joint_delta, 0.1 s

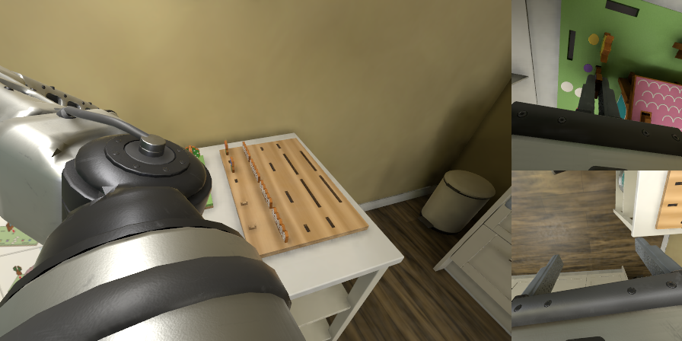R joints 115 5 -89 81 114 -97 77, 401 44 347, 0 0 -100, 0 100 0, 110. L joints 66 133 -116 87 116 -49 -70, -29 652 70, 1 0 -100, 16 99 0, 7. Torso joints 406. Base. Head 64 39. Camera 78 75 520, 34 70 -63, 90 -44 0

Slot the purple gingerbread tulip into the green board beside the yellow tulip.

R501501501500501499499500 L497502502506497502504493 T499 B500500500
